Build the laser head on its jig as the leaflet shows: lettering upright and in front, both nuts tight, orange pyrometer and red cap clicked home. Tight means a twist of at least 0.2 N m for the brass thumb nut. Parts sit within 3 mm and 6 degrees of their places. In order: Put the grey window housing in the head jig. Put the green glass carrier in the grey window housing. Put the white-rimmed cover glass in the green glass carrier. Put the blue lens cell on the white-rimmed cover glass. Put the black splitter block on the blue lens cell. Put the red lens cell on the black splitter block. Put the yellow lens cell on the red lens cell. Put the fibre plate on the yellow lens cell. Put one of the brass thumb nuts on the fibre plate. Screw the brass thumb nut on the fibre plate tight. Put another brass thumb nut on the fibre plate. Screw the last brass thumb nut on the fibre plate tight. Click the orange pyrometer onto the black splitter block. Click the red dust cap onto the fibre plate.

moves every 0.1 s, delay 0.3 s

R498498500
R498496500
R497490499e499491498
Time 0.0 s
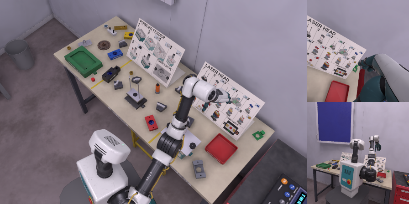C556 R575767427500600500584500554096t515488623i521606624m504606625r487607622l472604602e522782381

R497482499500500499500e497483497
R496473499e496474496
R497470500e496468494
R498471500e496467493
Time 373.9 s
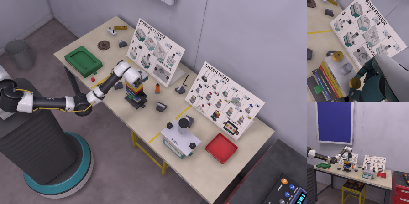C556 R481819496500600500530500595010t515529625i515564625m506544572r490541564l479540558e408803448

Rm500500497r500500497l500500498
hold
Rm500500497r499500497l500501498
R495497501500506500500
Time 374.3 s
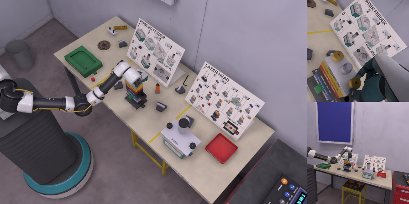C556 R481819496500600500530500595009t515530624i515564625m506544569r491540561l479540556e408803448

R495497501500517500500i499474489m500500497r500501498l500501498
R496498501500526500500
R496498501500529500500t506525491m500501498l500501498
R496497502500529500500t511524491i492475489r499501499
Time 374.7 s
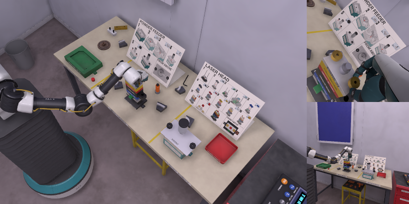C556 R481819496500600500536500593009t515530624i521564626m506544565r490540558l478541553e407805447

R496497502500529500500t515523491i490476488
R497496501500529500500t518523491r499501499
R499497499499530500500t520526490i501477490r500502499
R499497499500523500500
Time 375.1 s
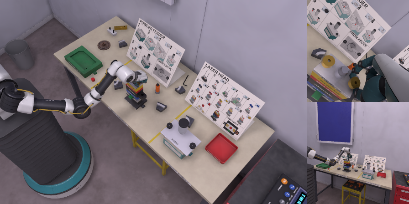C556 R481819496500600500566500575003t507534623i527560625m506544563r490541557l478541551e403810448

hold
hold
R499497500499501500500t517527490i502477491
hold
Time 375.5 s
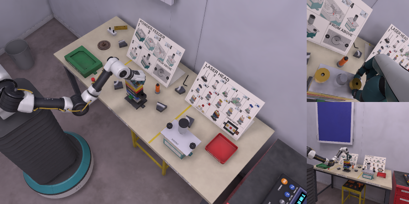C556 R481819496500600501590500544008t510530624i518563625m506545563r490543556l478542551e399814455

R498497500
Rt512520494i501483494
Rt503506499i499495499
Rt499499500i500501500
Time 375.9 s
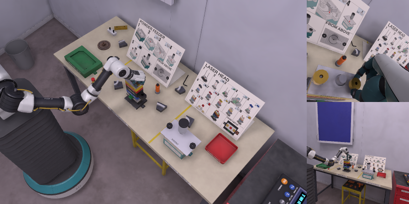C556 R481819496500600500590500544009t512530624i518563625m506545563r490543556l478542551e399813455

Rt500497500i500503500
Rt501494500i501505500m500500501
Rt503492500i499508500m500499505r500499502l500499501
Rt503495500i498506500m500498507r500498506l501498505
Rt502498500i497502500m500499507r500498505l500498504
Rt501501500m500500506r500498507l501498504
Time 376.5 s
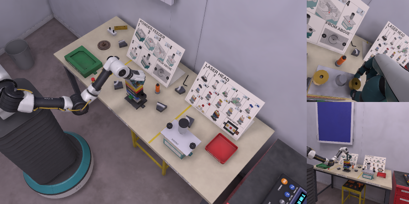C556 R481819496500600500590500543016t512525625i518568626m506545564r490543556l478542551e399813455

Rl501498503
Rr500499504l501499503
Rm500500502
Rr500500502
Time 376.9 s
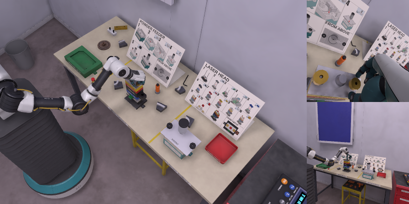C556 R481819496500600500590500543021t514522625i515572626m506543571r490541561l478539555e399813455

Rl500501501
hold
Rl500501501
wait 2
R498491500
R498480500
R494469504502499501500
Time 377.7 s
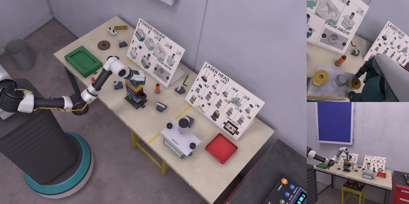C556 R481819496500600500590500543020t514522625i515572626m506543574r490540566l479539559e399813455

R488463511505497502500
R480464520508494504500
R473470528512492506500
R470477532513491508500
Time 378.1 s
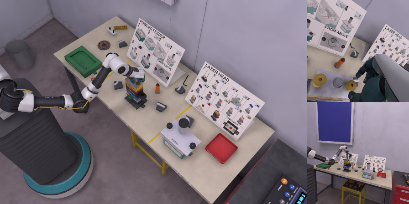C556 R479809498498600503590500545020t514522625i515572626m506543574r490540566l479539559e401809458

R469479533514490509500
R470483532513490509500
R472490529512491508500
R476496525510493507500
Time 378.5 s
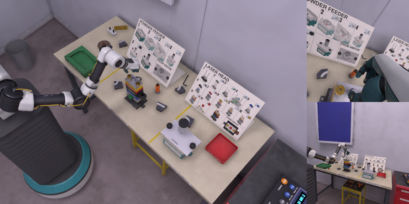C556 R469800509489598517584500554020t514522625i515572626m506543574r490540566l479539559e402806460

R479498521509494507500
R486498515506496505500
R492498507
R497498502501499500500
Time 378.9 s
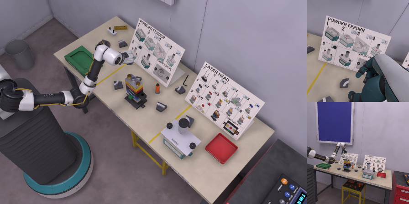C556 R458797520476593529578500563020t514522625i515572626m506543574r490540566l479539559e401807462

hold
hold
hold
Rt500496501i501505501m500500505
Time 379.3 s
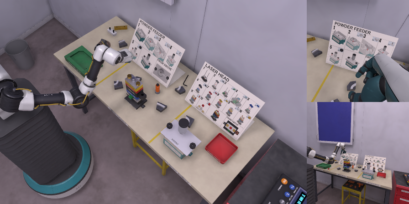C556 R456797523472591532576500565020t514522625i515572626m506543574r490540566l479539559e400807463

Rt500485502i502516502m499503522
Rt500473500i505527500m498526543
Rt501471498i505525498m499556545
Rt501479497i506519497m501553529
Ri505510498m502534509
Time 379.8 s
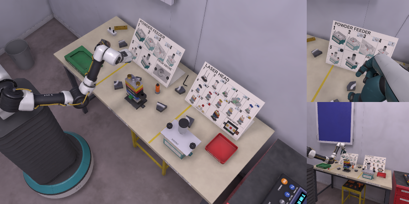C556 R456797523472590532576500565033t514514626i516582628m506543588r490540566l479539559e400807462

Rt500496499m502518500
hold
Rm500507499 B501499500
B504495497
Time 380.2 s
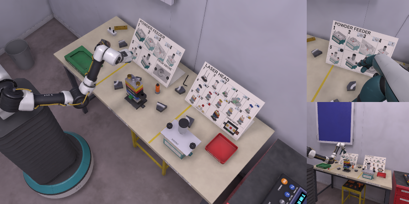C556 R456797523472590532576500565096t515489623i523606624m506598626r490540566l479539559e400807462

B511488491
B519480486
B526472481
B532465477
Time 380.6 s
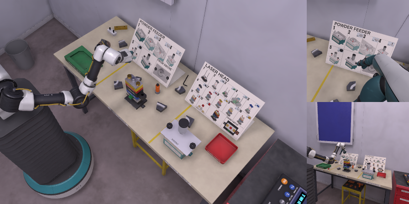C556 R457796522473591532576500565096t515488623i524604625m506606625r490540566l479539559e403807461

B536461474
B539457471
B541455470
B542453469
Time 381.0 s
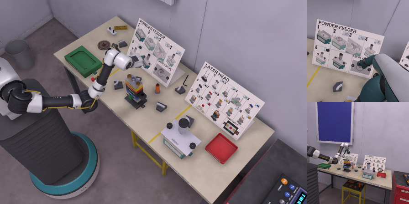C556 R476796513474591534579500561096t515488623i524604625m506606625r490540566l479539559e417807455

B541453469
B539457471
B536461473
B531466477
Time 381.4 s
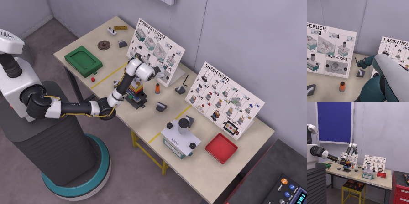C556 R507797494477591536585500553096t515488623i524604625m506606625r490540566l479539559e442807442

B525472481
B519480486
B512488491
B504495497
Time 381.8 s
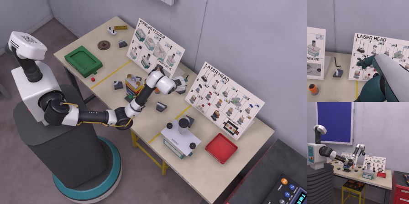C556 R535797474480590538589500546096t515488623i524604625m506606625r490540566l479539559e467808427

hold
hold
hold
hold
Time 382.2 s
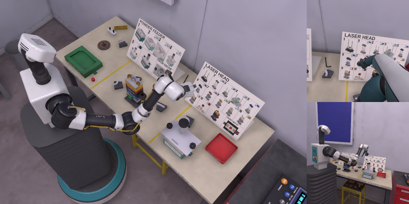C556 R541797468481590538590500544096t515488623i524604625m506606625r490540566l479539559e471808424

hold
hold
hold
hold
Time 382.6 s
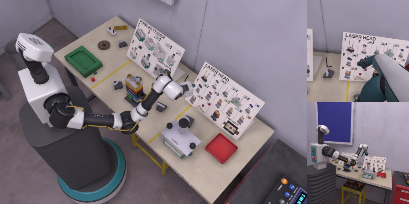C556 R540796468482591538590500544096t515488623i524604625m506606625r490540566l479539559e471807424

hold
hold
R493499513504497502500t500511501i500493500m500492500
R487500527508494504500t500516501i500488500m500487500
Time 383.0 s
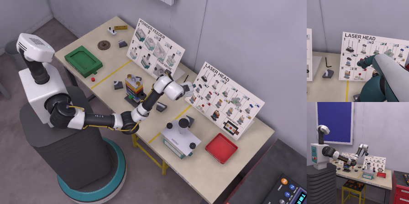C556 R541797468482591538590500544096t515488623i524604625m506606625r490540566l479539559e471807424

R482501539512491507500t500515501i500488500m500487500
R480504542513490508500t500512500i500489500m500488500
R481518539513491508500t500514500i500487500m500488500
R484534533511492506500t500514500i500487500m500488500
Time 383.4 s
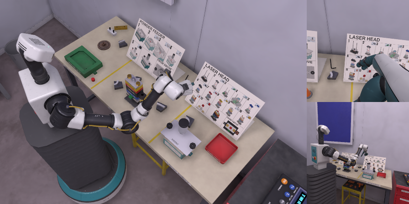C556 R537797475476587543587500549081t515500624i524595625m506597625r490540566l479539559e470808427

R487546527509494505500t500511500i500488500m500488500
R488551523507495505500t500503500i500495500m500490500
R488554521506495505500t500502500i500496500m500495500
R489554521506495505500t500499500i500499500m500499500
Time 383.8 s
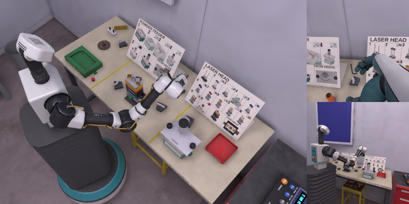C556 R530806491461576553581500559051t515515624i524580625m506583625r490540566l479539559e465815429

R489553521506496505500t500509499i499494499m500497499r500501498l500500499
R489551520506496505500t500503500i500498500m500498500r500500499l501500500
R490548518506496504500t501510498i499495499m500494499r500500498l500500499
R491542517505497504500t500497501i500502501m500500501r500500501l500500501
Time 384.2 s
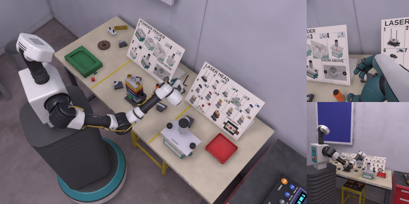C556 R526825498453569556577500564043t515518624i524575625m506576625r490540566l479539559e460821430

R492535514504497503500t500497500
R494527511503498502500m500503501
R496515507
R497505503t500499500
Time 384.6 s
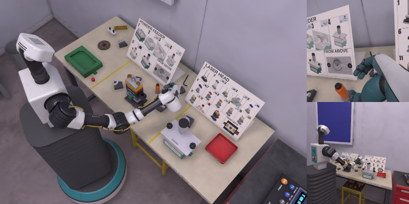C556 R522845506445560558573500569032t516525623i523571625m506572625r490540565l479539559e457823432

R498499501500500500500
hold
hold
hold
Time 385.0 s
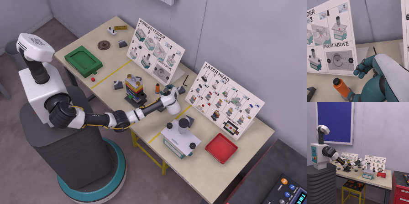C556 R521853509443558558571500570039t515520624i523574626m506574626r490540566l478539560e457822434

hold
R489501509
R480504519
R476507523
R480507520
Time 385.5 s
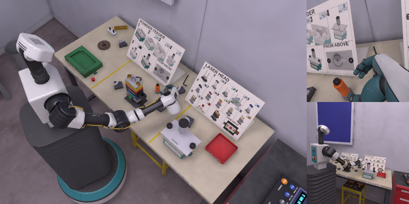C556 R520853510443557558571500570040t515519624i523574626m506574626r490540566l478539560e456823434

R485509514
R490509509
R494506505
hold
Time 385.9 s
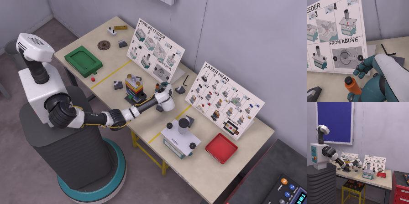C556 R512857518443557558571500570040t515519624i523574626m506574626r490540566l478539560e450827439

R499499500
hold
hold
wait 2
R499498500
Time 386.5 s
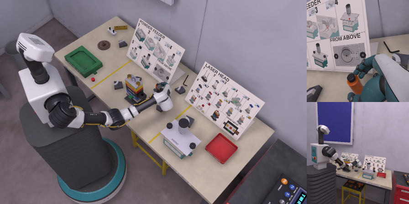C556 R511859519442557558571500570040t515519624i523574626m506574626r490540566l478539560e449827439

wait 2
Rt500505501i500494500m500495500
hold
Rt500505500i500494500m500495500
Rt500506500i500493500m500494500
Rt500506500i500494500m500495500
Rt500505500i500493500m500494500
Rt500500499i500498499m500494499
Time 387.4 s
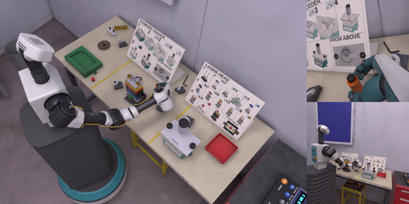C556 R511859519442557558571500570030t515524625i523568626m506570626r490540566l478539560e449827439

Rt500508498i500494498m500497499
R499499500t502523493i498488496m500492496r500500498l501500498
Rt504535487i498483494m499488494r500500497
Rt504538484i497481493m499485493l501500497
